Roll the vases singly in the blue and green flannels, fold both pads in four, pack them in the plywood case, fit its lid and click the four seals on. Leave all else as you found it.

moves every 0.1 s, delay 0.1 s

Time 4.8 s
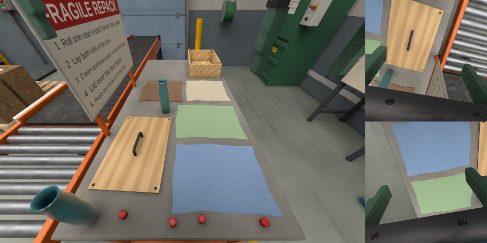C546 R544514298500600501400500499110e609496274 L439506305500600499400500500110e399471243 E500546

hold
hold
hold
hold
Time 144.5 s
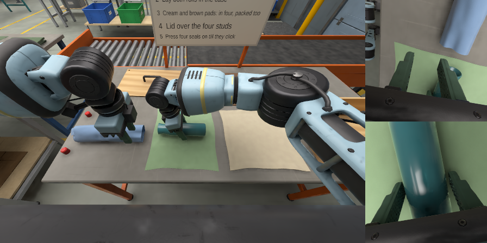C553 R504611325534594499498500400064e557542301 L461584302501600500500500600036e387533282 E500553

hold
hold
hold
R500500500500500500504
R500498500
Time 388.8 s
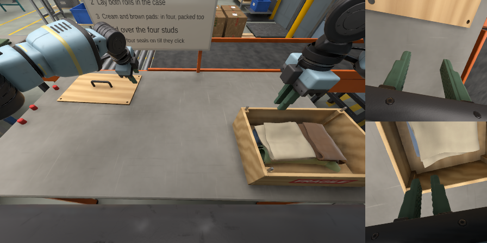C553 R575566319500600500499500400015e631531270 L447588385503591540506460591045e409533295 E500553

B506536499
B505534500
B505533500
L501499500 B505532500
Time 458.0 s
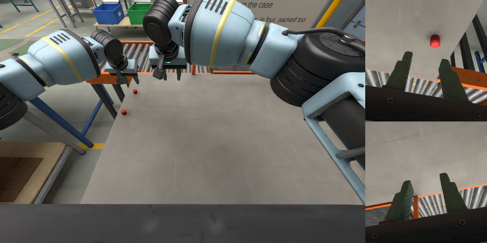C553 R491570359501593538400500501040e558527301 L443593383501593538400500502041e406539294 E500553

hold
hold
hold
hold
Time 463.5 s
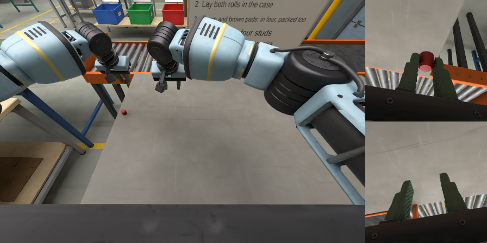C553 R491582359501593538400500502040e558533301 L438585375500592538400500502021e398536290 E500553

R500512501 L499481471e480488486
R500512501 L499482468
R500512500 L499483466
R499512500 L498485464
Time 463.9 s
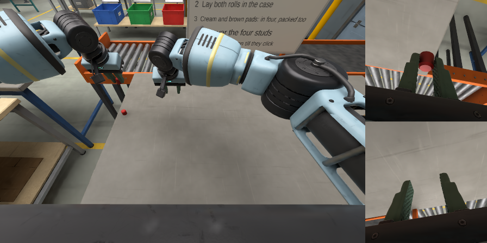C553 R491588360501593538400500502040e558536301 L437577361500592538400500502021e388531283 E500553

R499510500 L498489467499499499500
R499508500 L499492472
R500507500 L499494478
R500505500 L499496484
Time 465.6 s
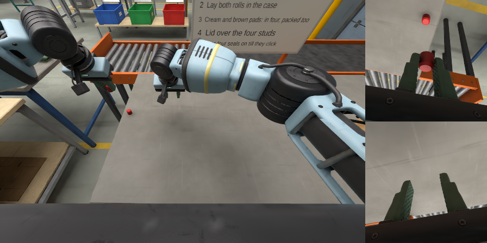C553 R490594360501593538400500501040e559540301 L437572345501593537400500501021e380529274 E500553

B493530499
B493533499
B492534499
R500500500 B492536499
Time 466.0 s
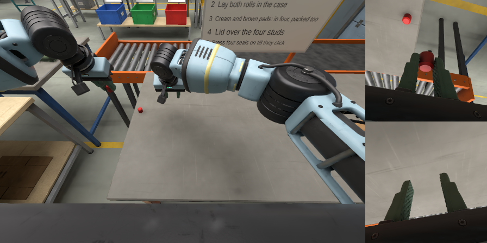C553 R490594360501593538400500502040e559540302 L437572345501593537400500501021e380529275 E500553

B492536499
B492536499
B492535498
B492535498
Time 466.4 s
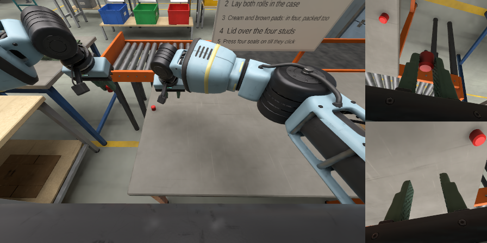C553 R490594360501593538400500502040e559540302 L437572345501593537400500501021e381529275 E500553

B492532499
B493529499
B494525499
B495522499
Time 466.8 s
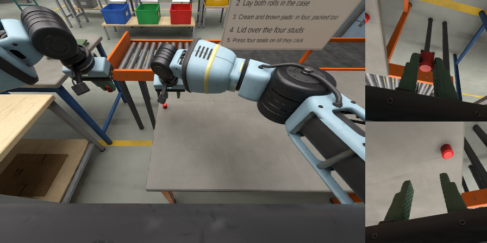C553 R490594360501593538400500502040e558540301 L437572345501593537400500501021e379529274 E500553

B496518500
B497513500
B498508500
hold
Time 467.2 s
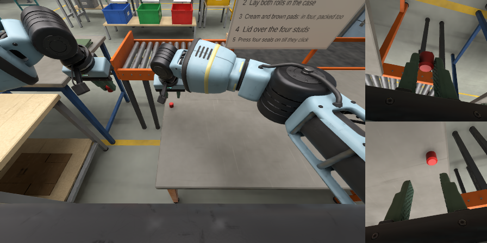C553 R491594360501593538400500502040e558540301 L437573345501593537400501501021e379529274 E500553

hold
hold
hold
hold
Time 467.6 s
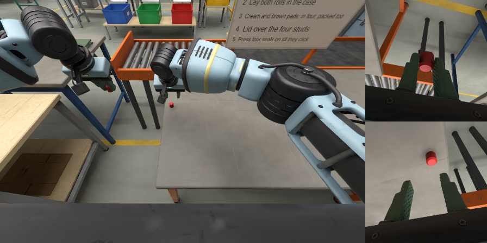C553 R490594360501593538400500502040e557540301 L437572345501593537400500501021e378529274 E500553

R499503501
R498508502
R497513503
R496515503500499500500
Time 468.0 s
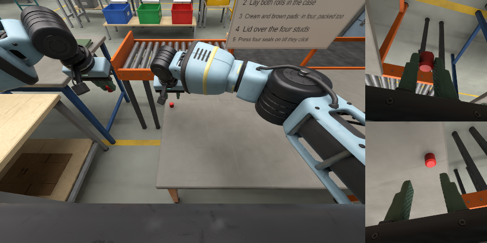C553 R490596361501593538400500502040e556541301 L437572345501593537400500501021e379529274 E500553

R495516503
R495516503500499500497
R497514503500500500497
R497511503500500500500
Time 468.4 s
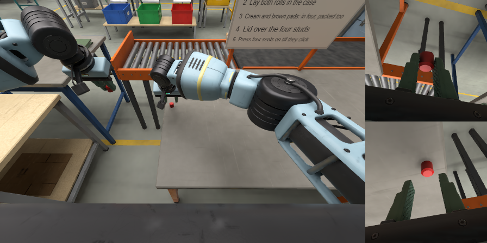C553 R488603362500593537400500500037e553545300 L437572345501593537400500501021e379529274 E500553

R497509502
R498506502
hold
hold
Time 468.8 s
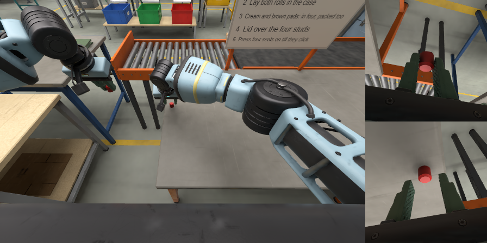C553 R487607363500593537400500501037e551547299 L437572345501593537400500501021e379529274 E500553

hold
R500502501
R500504502
R500507502
R500508503500500500497
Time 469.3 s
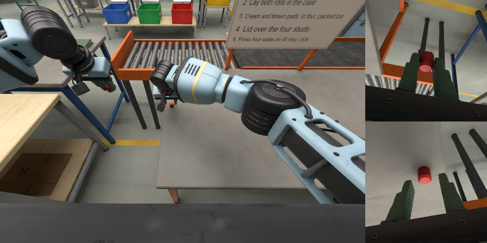C553 R487608364500593537400500500037e550548299 L437572345501593537400500501021e379529274 E500553

R500509503
R500509503
R500508503
R500506503
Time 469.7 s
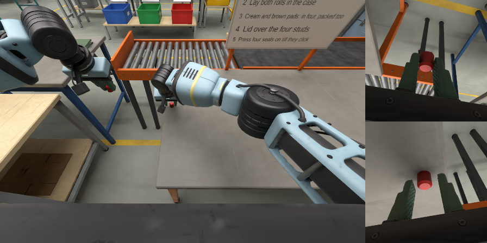C553 R487612365500593537400500501034e548550299 L437572345501593537400500501021e379529274 E500553

R500505502
R500503501
hold
hold
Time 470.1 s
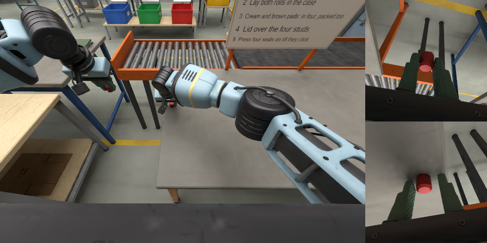C553 R487614366500593537400500500034e547551298 L437572345501593537400500501021e379529274 E500553

R500500500500500500491
hold
hold
hold
R500500500500500500475
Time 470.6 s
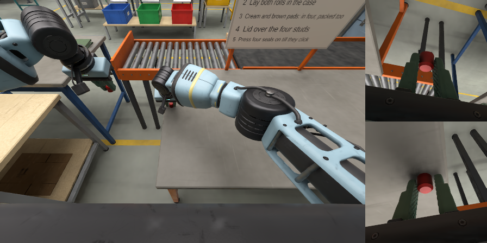C553 R487614366500593537400500500025e547551298 L437572345501593537400500501021e379529274 E500553

hold
hold
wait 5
R500492499 L502500500
R501482498 L505500500
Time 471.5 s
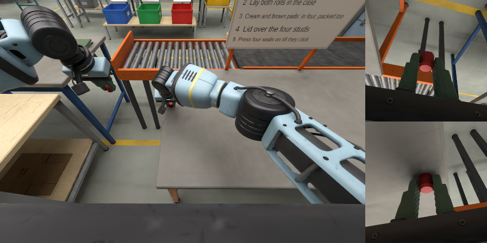C553 R487614366500593537400500500020e547551298 L437572345501593537400500501021e379529274 E500553

R502473496e510482505 L509500501
R502469494 L511500501
R507471493 L510499501
R511475493 L511499501
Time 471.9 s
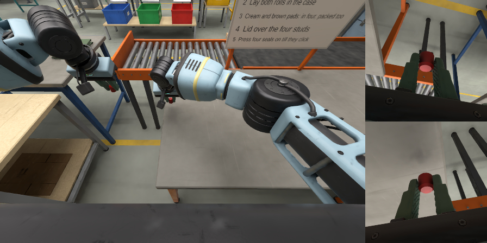C553 R487603364500593538400500500020e551545300 L440572345501593537400500501021e380529276 E500553

R519479494 L511500501
R526481493 L511500501
R533482492 L511500501
R536484492e541488499 L511500501
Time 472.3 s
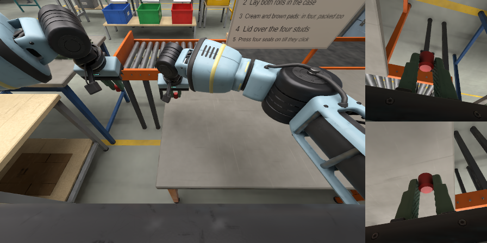C553 R496593361500593538400500500020e563540301 L445572346501593537400500501021e383529279 E500553

R538485492 L512500501
R538485491 L511499500
R536486491 L511499500
R534486491 L511500501
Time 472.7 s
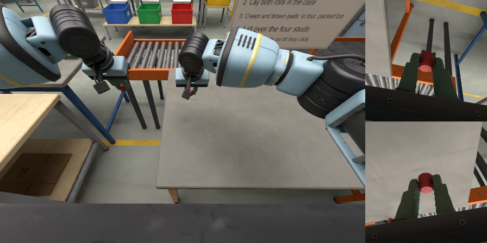C553 R514585357500593538400500500020e585535299 L450572346501593537400500501021e387529282 E500553

R532487491 L511500501
R532487491e531490489 L511500501
R533487490 L511500501
R533488490 L511500501
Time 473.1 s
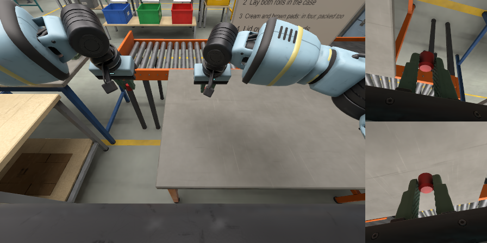C553 R527580353500593538400500500020e595533296 L454572347500593537400500501021e390529284 E500553

R532490489 L511500501
R532489490 L511499501
R528491491 L510499500
R523493492 L508500500
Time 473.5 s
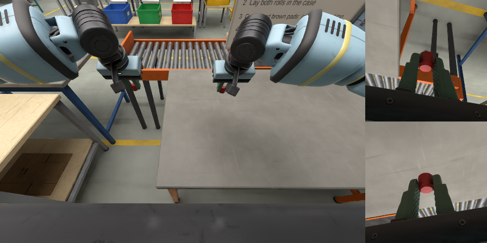C553 R541575349500593538400500500020e608531290 L459572347500593537400500501021e393529287 E500553

R517495494 L505500501e504495502
R512496496 L503500501e502497501
R506498498 L502500500e500499500
R502500500
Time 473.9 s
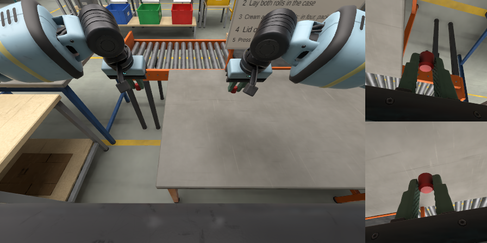C553 R549572346501593538400500500020e615531286 L462572347501593537400500501021e395528288 E500553

hold
hold
hold
B500499500
B500498500
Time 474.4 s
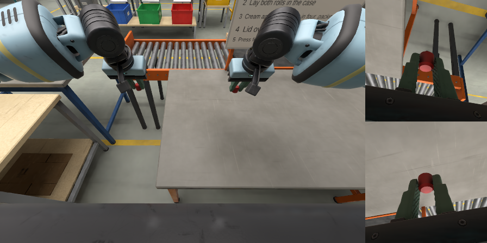C553 R550572346501593538400501500020e615531285 L462572347500593537400500501021e395528288 E500553

B500497500
B500495500
B500494500
B500493500
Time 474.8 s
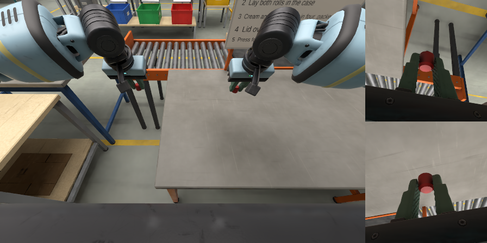C553 R550572346501593538400501500020e616531285 L462572347501593537400500501021e396528288 E500553

B500491500
B500490500
B499489500
B499487500
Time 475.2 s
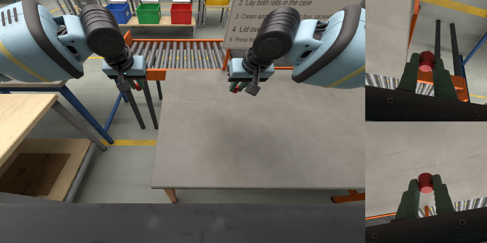C553 R550572346501593538400501500020e616531285 L462572347500593537400500501021e396528288 E500553

L500499500 B500486500
B500485500
B500484500
B500482500
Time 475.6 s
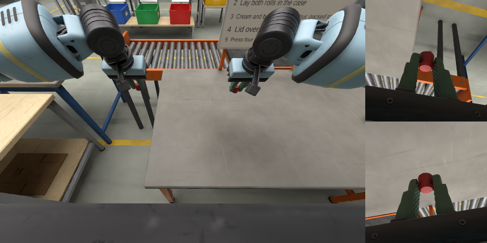C553 R550572346501593538400501500020e615531285 L462572347500593537400500501021e395528288 E500553

B499481500
B499480500
B500479500
B500478500
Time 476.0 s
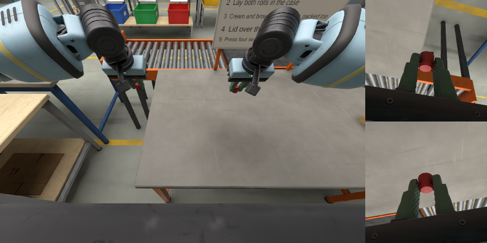C553 R550572346501593538400501500020e615531285 L462572347500593537400500501021e396528288 E500553

B499477500
B499476500
B499475500
B500474500
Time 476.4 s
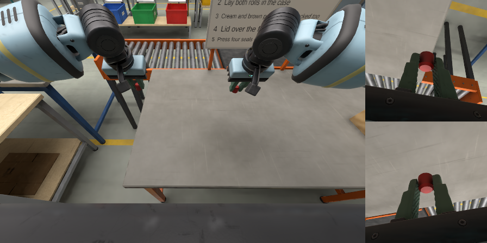C553 R550572346501593538400501500020e616531285 L462572347501593537400500501021e396528288 E500553

B500472500
B499471500
B499470500
B499469500
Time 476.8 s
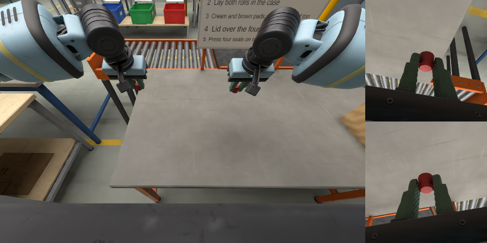C553 R550572346501593538400501500020e615531285 L462572347501593537400500501021e396528288 E500553

B499469500
B499468500
B500467500
B500466500
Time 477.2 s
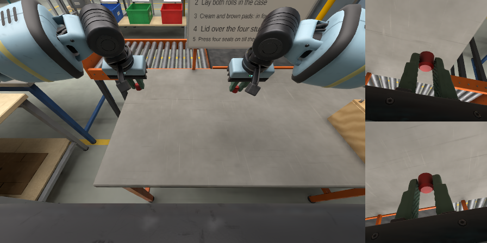C553 R550572346501593538400501500020e616531285 L462572347501593537400500501021e396528288 E500553

B499465500
B499465500
R500500499 B499464500
B499464500
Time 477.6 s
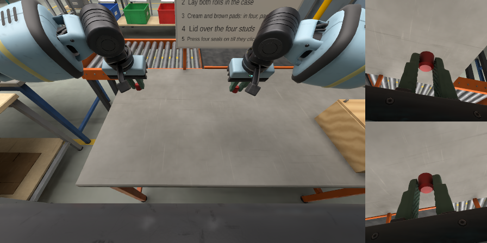C553 R550572346501593538400500500020e615531285 L462572347500593537400500501021e395528288 E500553

B499463500
B499462500
B499462500
B499462500
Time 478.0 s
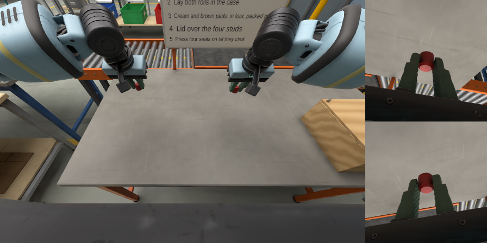C553 R550572346501593538400500500020e617531285 L462572347500593537400500501021e397528288 E500553

B499461500
B499460500
B500460500
B500460500
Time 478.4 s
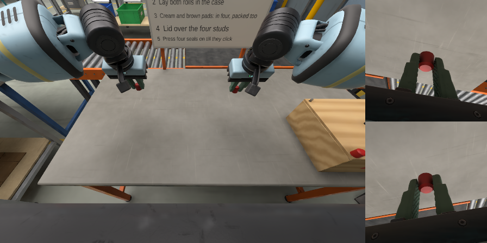C553 R550572346501593538400501500020e615531285 L462572347500593537400500501021e396528288 E500553

B499460500
B499460500
B499460500
B499459500
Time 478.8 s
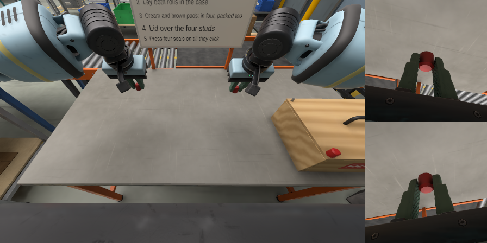C553 R550572346501593538400500500020e615531285 L462572347500593537400500501021e395528288 E500553

B499459500
B499459500
B499459500
B499459500
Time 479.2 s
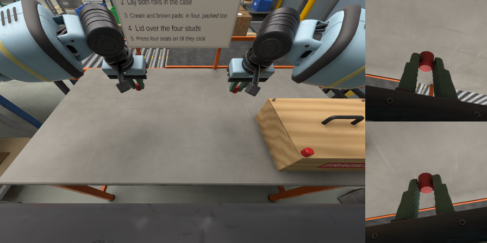C553 R550572346501593538400500500020e615531285 L462572347500593537400500501021e395528288 E500553

B499460500
B499460500
B499460500
B499460500
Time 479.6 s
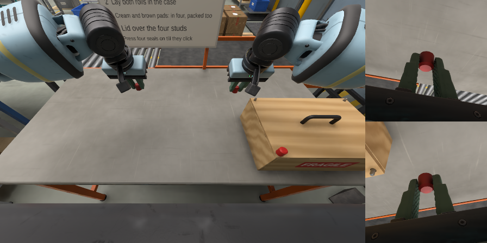C553 R550572346501593538400501500020e615531285 L462572347500593537400500501021e396528288 E500553

B499460500
B499460500
B499461500
B499461501
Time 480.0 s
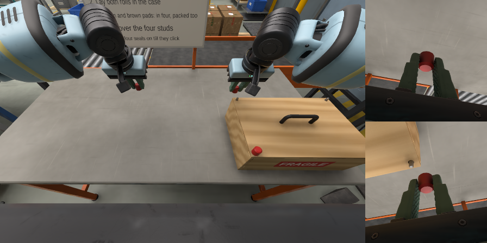C553 R550572346501593538400500500020e615531285 L462572347500593537400500501021e395528288 E500553

B500463501
B500463500
B499463499
B499463500
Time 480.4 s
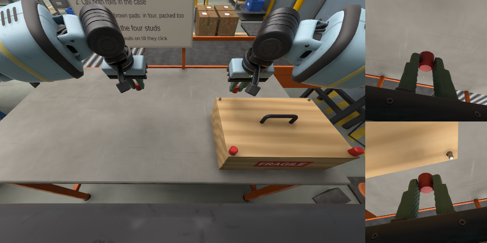C553 R550572346501593538400501500020e616531285 L462572347500593537400500501021e396528288 E500553

B499464500
B499465500
B499466500
B499466500
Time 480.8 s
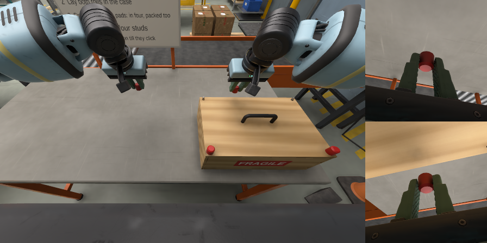C553 R550572346500593538400500500020e615531285 L462572347500593537400500501021e395528288 E500553

B499467500
B499468500
B500469500
B500470500
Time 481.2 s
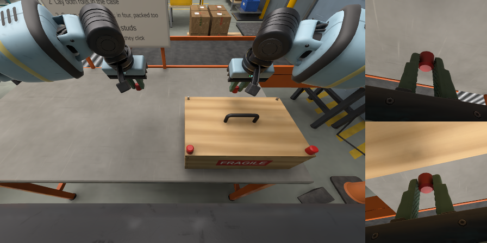C553 R550572346501593538400500500020e615531285 L462572347500593537400500501021e395528288 E500553

B499470500
B499471500
B499473500
B499473500
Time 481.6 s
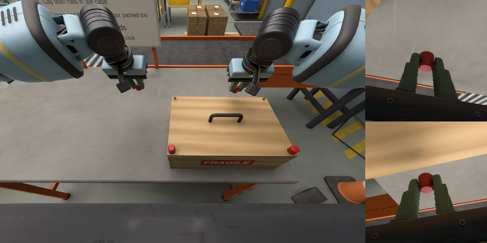C553 R550572346501593538400500500020e617531285 L462572347500593537400500501021e397528288 E500553

B500474500
B500475500
B500477500
B499478500
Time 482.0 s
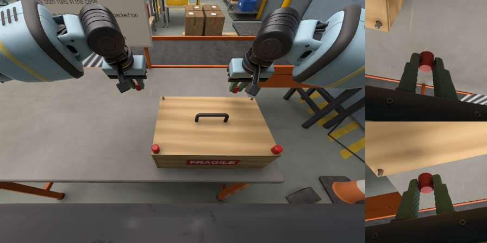C553 R550572346501593538400500500020e616531285 L462572347500593537400500501021e396528288 E500553

B499479500
B499480500
B500481500
B500482500
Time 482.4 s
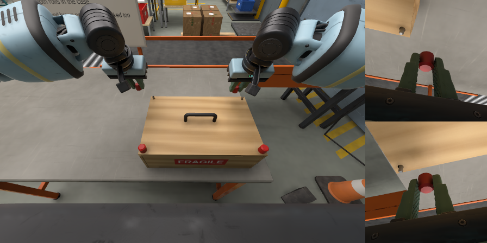C553 R550572346501593538400500500020e615531285 L462572347500593537400500501021e395528288 E500553

B500484500
B500485500
B499486500
B499488500
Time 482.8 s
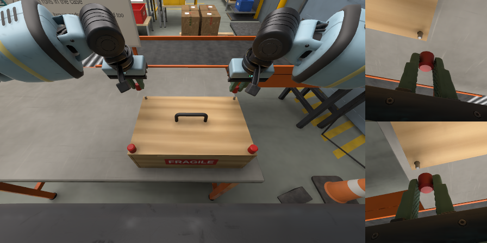C553 R550572346501593538400500500020e615531285 L462572347500593537400500501021e395528288 E500553

B500489500
B500490500
B500491500
B500493500
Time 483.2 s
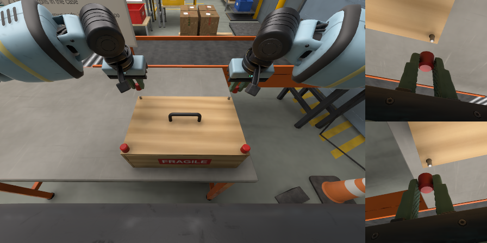C553 R550572346501593538400500500020e615531285 L462572347500593537400500501021e396528288 E500553

B500494500
B500495500
B500497500
B500498500
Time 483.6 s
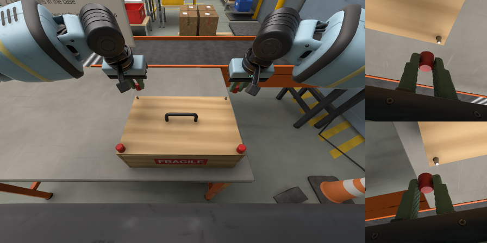C553 R550572346501593538400500500020e615531285 L462572347500593537400500501021e396528288 E500553

hold
hold
hold
R498501501 L498501500
R496502501 L497503500
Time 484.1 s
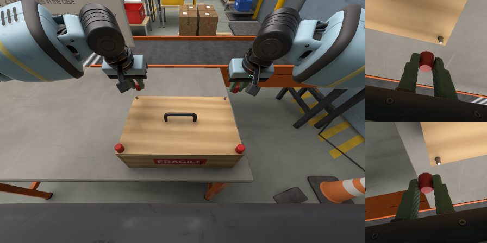C553 R550572346501593538400501500020e615531285 L462572347500593537400500501021e396528288 E500553

R494503502 L495504500
R493504502 L494505500
R493504502 L493506500
R493504503 L493506500
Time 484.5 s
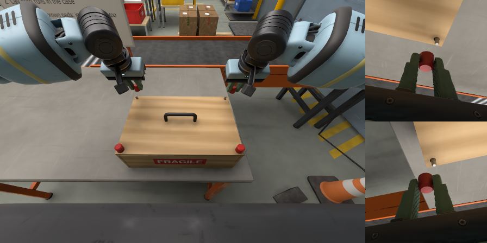C553 R547574347501593538400501500020e614531287 L460574347501593537400500501021e394529287 E500553

R493503502499500500500 L494504500
R494503501 L496504500
R496502501 L497503500
R497502501 L498502500501500500500
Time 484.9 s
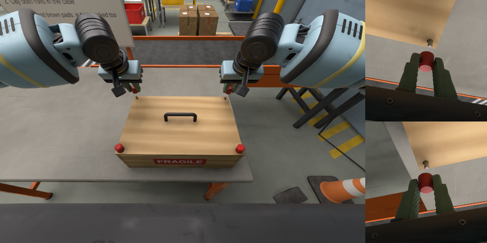C553 R545575348501593537400501500020e611532288 L458576347501593537400500501021e392530286 E500553

L499501500
hold
hold
hold
R501502500 L499502500
